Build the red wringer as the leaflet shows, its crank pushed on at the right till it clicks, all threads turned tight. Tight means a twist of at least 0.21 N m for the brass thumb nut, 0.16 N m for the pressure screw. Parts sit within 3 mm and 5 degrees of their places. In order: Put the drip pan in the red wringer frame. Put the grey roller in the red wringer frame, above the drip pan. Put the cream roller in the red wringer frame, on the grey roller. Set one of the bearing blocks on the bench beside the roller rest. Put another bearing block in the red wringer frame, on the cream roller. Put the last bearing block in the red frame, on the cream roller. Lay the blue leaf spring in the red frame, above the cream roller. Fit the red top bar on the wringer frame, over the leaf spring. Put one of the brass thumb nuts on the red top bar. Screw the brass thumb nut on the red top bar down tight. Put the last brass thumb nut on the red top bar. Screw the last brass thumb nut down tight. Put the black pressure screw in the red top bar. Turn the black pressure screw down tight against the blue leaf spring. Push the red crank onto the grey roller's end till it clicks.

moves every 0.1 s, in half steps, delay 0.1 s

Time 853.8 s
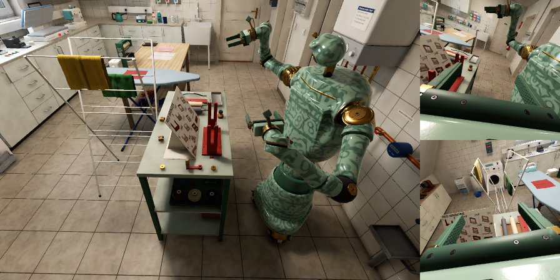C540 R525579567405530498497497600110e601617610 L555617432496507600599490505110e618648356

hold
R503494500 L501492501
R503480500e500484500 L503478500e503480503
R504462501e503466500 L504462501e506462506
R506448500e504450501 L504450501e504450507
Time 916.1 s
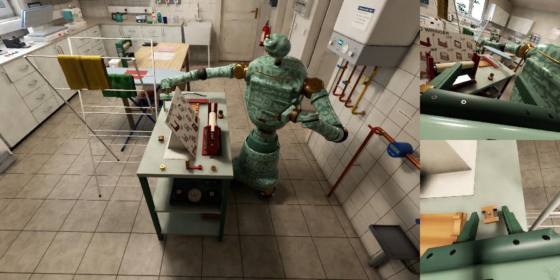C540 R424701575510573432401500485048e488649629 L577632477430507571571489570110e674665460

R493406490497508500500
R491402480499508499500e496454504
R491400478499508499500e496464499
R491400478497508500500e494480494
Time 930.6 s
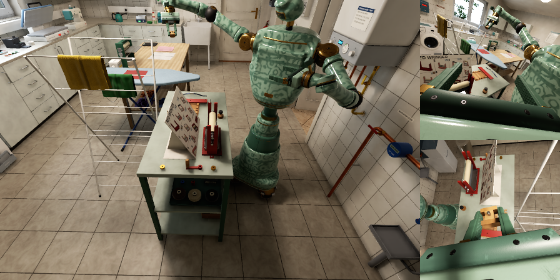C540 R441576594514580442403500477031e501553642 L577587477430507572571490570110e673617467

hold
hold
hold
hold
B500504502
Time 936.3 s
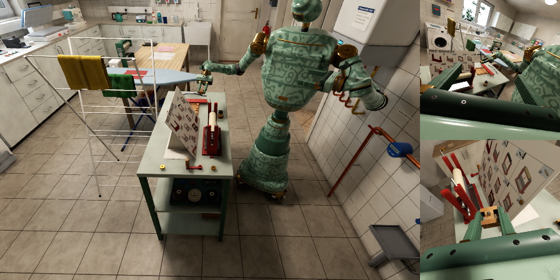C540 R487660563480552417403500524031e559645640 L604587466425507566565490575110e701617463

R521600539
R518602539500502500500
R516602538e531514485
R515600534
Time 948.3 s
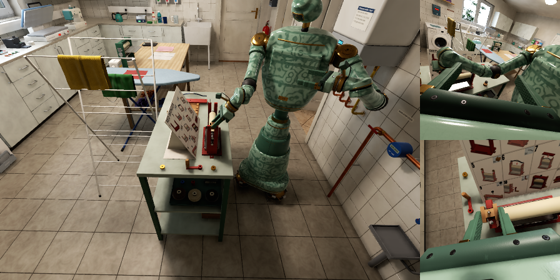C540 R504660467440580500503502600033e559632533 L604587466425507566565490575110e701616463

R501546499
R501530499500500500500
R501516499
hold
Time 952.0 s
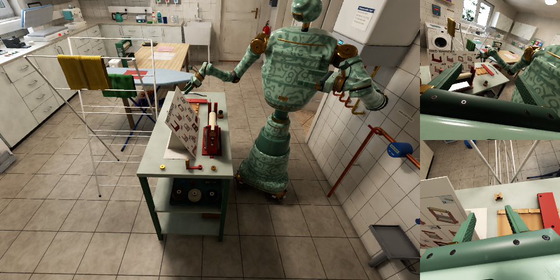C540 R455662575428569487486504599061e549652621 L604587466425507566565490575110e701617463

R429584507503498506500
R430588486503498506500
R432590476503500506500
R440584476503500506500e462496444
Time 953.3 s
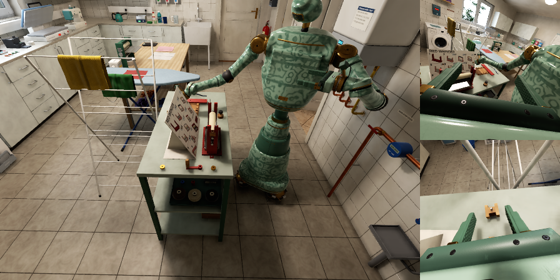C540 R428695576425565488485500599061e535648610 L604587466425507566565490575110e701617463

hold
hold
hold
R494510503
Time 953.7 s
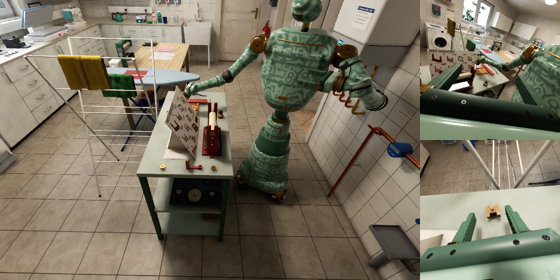C540 R428695575425565488485500599061e535648610 L604587466425507566565490575110e701617463

R487522502501500501500
R480532500
R480536498
R484530499
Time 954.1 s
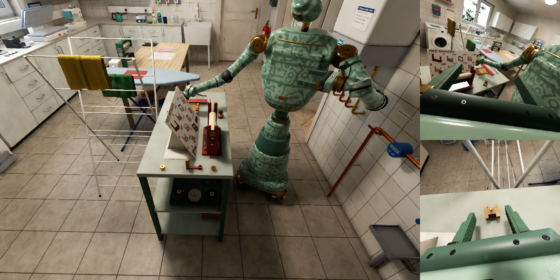C540 R425700576424564489485500599061e532647607 L604587466425507566565490575110e701617463

R489520500
hold
R500502500
hold
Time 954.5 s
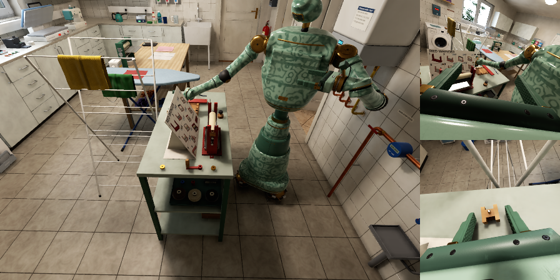C540 R422704576424564489485500599061e529645603 L604587466425507566565490575110e701617463

hold
hold
hold
R501498501
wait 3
R501500501500500500460
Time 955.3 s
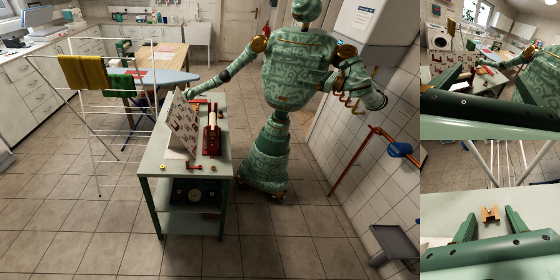C540 R422704576424564489485500599061e529645603 L604587466425507566565490575110e701617463

R501500501500500500460
R500498500500500500460
R500498500500500500490
R499484501500500500490
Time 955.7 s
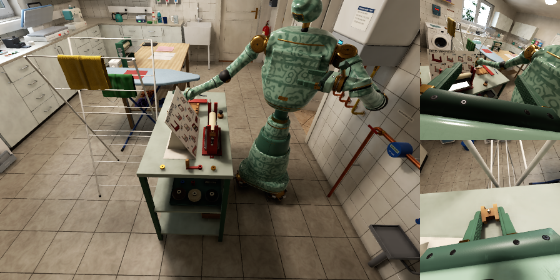C540 R423704576424564489485500599033e529645603 L604587466425507566565490575110e701617463

R500456503500500500490
R513434507500502500500e522510535
R534422513e538518547
R553420520501502499500e548520557
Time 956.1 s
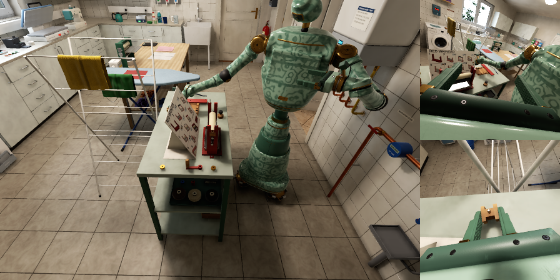C540 R423696576424564489485500599033e531645607 L604587466425507566565490575110e701617463

R566418524501504499500e551518554
R575422520e555520544
R581426508501504499500e554522527
R586432491501504499500
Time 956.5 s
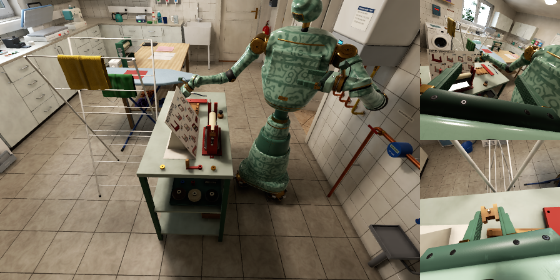C540 R437679580425565490487499599033e542650618 L604587466425507566565490575110e701616463

R587440475500504500500
R588446463500504500500
R585450451500504497500e537530455
R579448440499506499500
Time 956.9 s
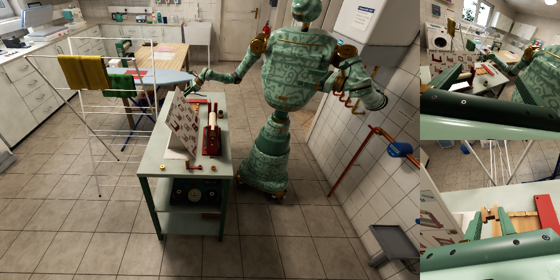C540 R456666575424565493489499599033e553655619 L604587466425507566565490575110e701617463

R573448432500506500500
R566448425500506500500
R559448418500506500500
R555446414499508501500
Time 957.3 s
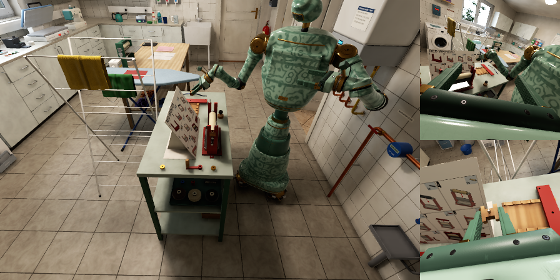C540 R472656561424565496493499600033e557660604 L604587466425507566565490575110e701617463

R555446414499510501500
R560450417499508501500
R568454424499508501500
R579464435499506501500
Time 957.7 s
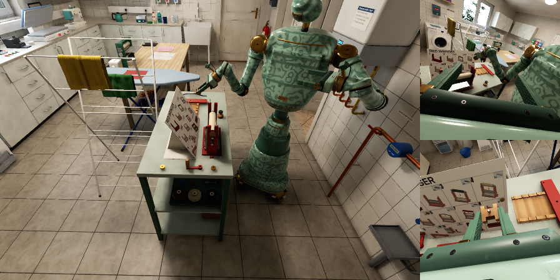C540 R483645543424565500500500600033e560661580 L604587465425507566565490575110e701617463

R592478447
R585496463499502501500
R563518477
R537526488500500500500
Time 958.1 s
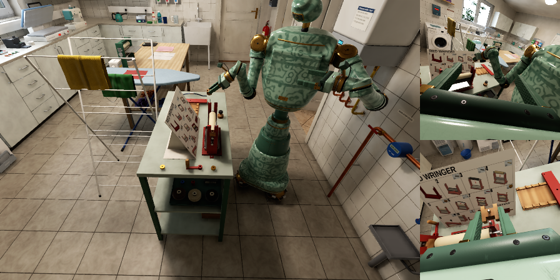C540 R501641531423564502503500600033e571660568 L604587465425507566565490575110e701617463

R515516495
hold
hold
hold
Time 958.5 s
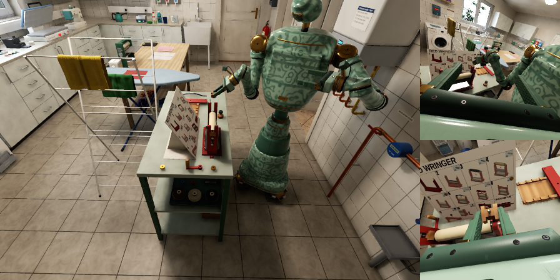C540 R506644529423564502503500600033e575661570 L604587466425507566565490575110e701617463

R496514502
R493526502501498499500
R494534503
R499534501
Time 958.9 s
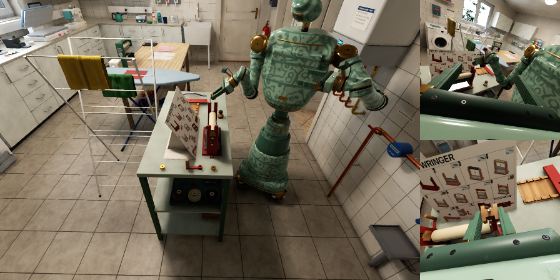C540 R505647529424565502503500600033e574661572 L604587466425507566565490575110e701617463

R500534500499500499500
R500534500
R499544501
R501558501
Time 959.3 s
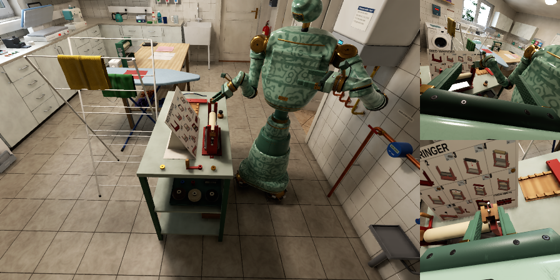C540 R505655529424565502503500600033e574663578 L604587466425507566565490575110e701617463

R501560501
R500554500
R500538500
R501520501
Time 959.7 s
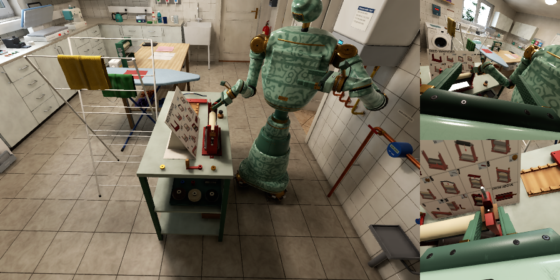C540 R505667529424565502503500600033e574664586 L604587466425507566565490575110e701617463

R501508501
hold
hold
R500498500500500500517
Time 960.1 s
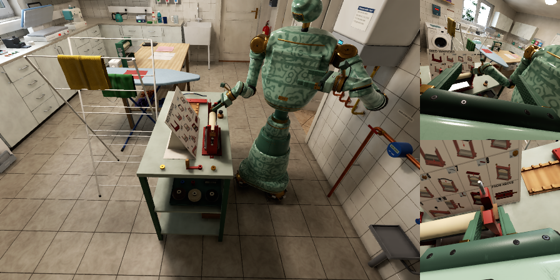C540 R505669530424565502502500600033e574664587 L604587466425507566565490575110e701617463

hold
hold
hold
R503496500
R514472500
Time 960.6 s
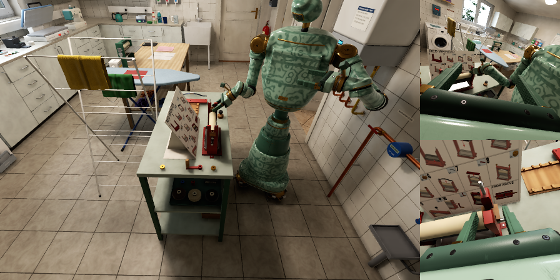C540 R505669529424565502503500600050e574664587 L604587466425507566565490575110e701617463

R521446501
R502436504
R470438505501498501500
R435442507
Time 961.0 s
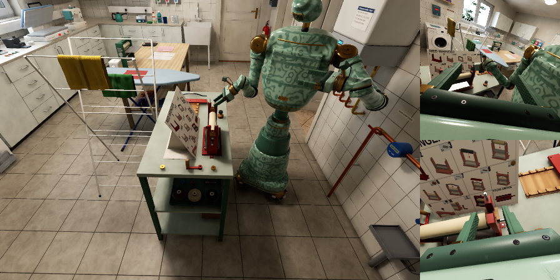C540 R506658530424565501502500600050e576664582 L605587466425507566565490575110e701617463

R414446515500498503500
R407464536
R414484559500496500500
R427506579
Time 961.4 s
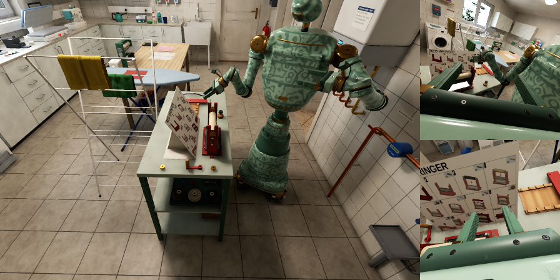C540 R488649535423564501501500600050e565661577 L604587465425507566565490575110e701617463

R440526592
R453538596
R461544598
R467546601
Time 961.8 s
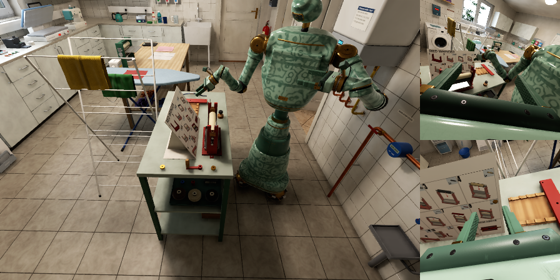C540 R477654555423564499499500600050e559661595 L604587466425507566565490575110e701617463

R470546601
R471546602e521476603
R475546604500500497500e526472594
R483544605501500496500e527468587
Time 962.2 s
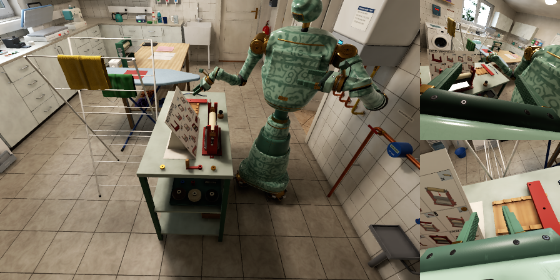C540 R470664576423564499498500600050e562658619 L604587466425507566565490575110e701617463

R488542608500500494500e529466580
R493540609500502494500e530466570
R494536608501502493500e528464563
R495536609501502493500e525460557
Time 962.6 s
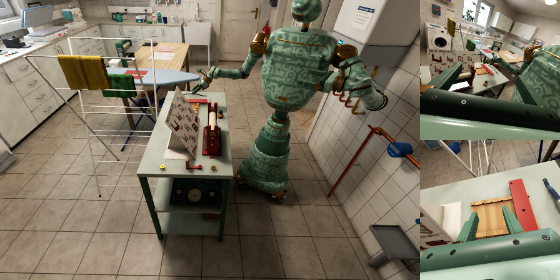C540 R468673599426567499499500600050e568650636 L604587466425507566565490575110e701617463

R495536612500504494500e524460553
R495536612500504494500e521460548
R495532609e518460542
R495532609e512458539
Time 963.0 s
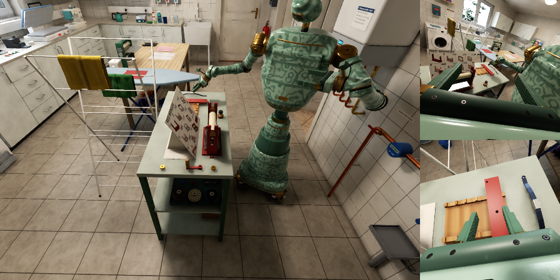C540 R467680622429571500500500600050e573642647 L604587466425507566565490575110e701617463

R495534609501502499500e506458537
R494538608500502497500e495460531
R492542601500500497500e485464524
R489546581
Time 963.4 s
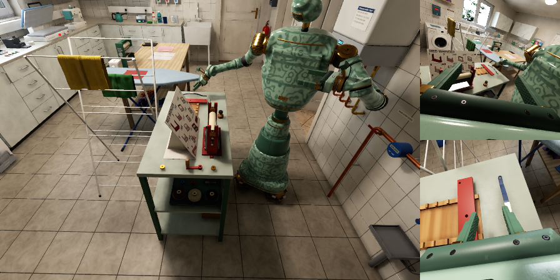C540 R466688645430572501501500600050e574633655 L604587466425507566565490575110e701617463

R487546557
R489530529
hold
R500500500
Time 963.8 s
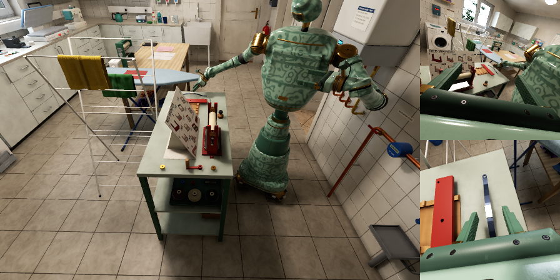C540 R463696655430572501501500600050e569628658 L604587466425507566565490575110e701616463

hold
R500500500500502500496
R494508494
R488516492501502499500
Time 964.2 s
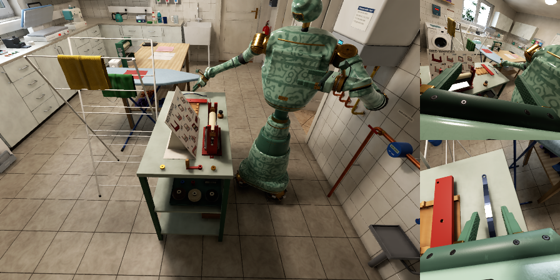C540 R463696655430572501502500600046e569629657 L604587466425507566565490575110e701616463

R484526493
R483532495499502499500
R486530497
R490520499
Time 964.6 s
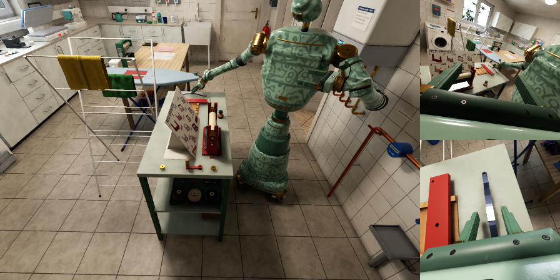C540 R460702654431572502503500600046e565632654 L604587466425507566565490575110e701616463

hold
hold
R501500501
hold
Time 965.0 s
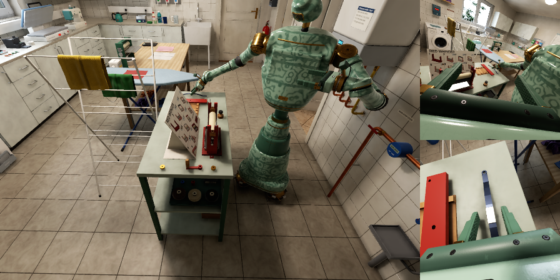C540 R459703654431572502503500600046e562632653 L604587466425507566565490575110e701616463

R500500500501500501460
R500498500501500501460
R500498500500500500460
hold
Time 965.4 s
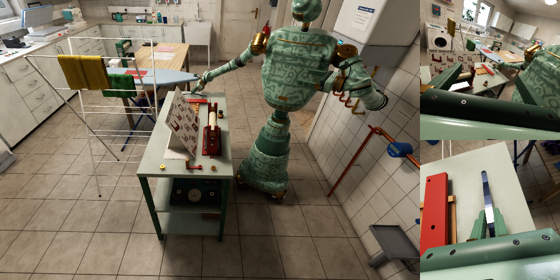C540 R459704654430572503503500600015e563633653 L604587466425507566565490575110e701616463

R501494501
R500472503
R500444497
R505430474499498499500
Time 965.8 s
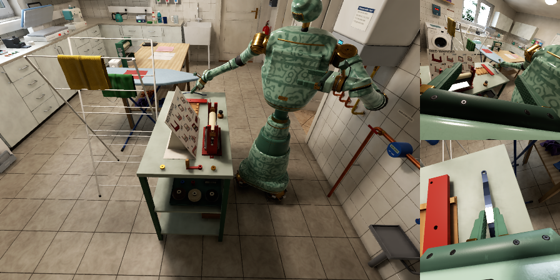C540 R459700654431572502503500600015e563632654 L604587466425507566565490575110e701616463

R512426447498498496500
R514426428497496494500
R515426418496494493500e507492507
R516428413496492493500e506508497
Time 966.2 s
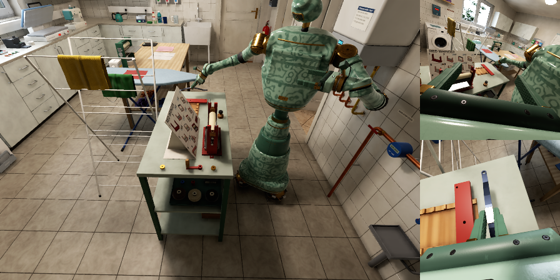C540 R462685642434575500501501600015e567627658 L604587466425507566565490575110e701616463

R518430412496490493500e498512493
R522432408493488493500e494514489
R523434406491484492500e486504495
R528438405491476492500e483502495
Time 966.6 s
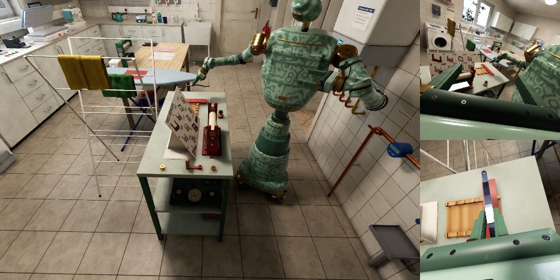C540 R466670623438578492493505600015e567629657 L604587466425507566565490575110e701617463

R533440402490470493500e483502495
R537442400490460496500e483492500
R542446401490450499500
R543454409490442502500
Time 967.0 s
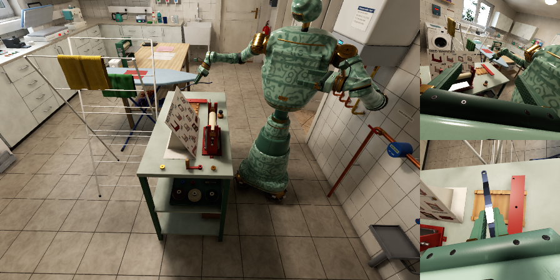C540 R473658603446579473470511595015e563628656 L604587466425507566565490575110e701617463

R542460416490438504500e487492502
R541466420492438509500e487518485
R539468418492436512500e480520481
R541468414495434511500e466506484
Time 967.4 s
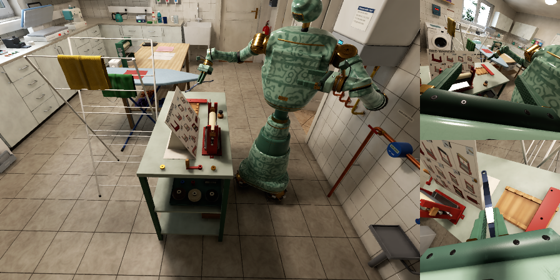C540 R482650585460575448431513572015e560627657 L604587466425507566565490575110e701617463

R542468410496436513500
R542470401497442511500e444514463
R540472394499448510500e439544433
R536476390500462508500e435534432
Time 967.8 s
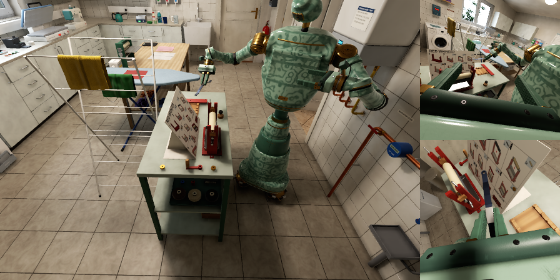C540 R491644565481572434407507535015e551629652 L604587466425507566565490575110e701616463

R530480390500476506500e431504448
R526482392497488503500
R523482392499494501500
R523484389499496501500
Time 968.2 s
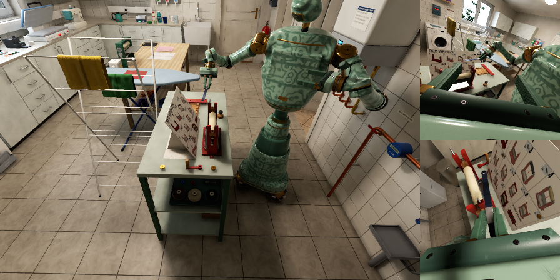C540 R496641542489572431402503519015e536631639 L604587466425507566565490575110e701617463

R523488389499496501500
R524490388499492501500e430464428
R523492389497488503500e441474414
R524496391497486503500e460498403
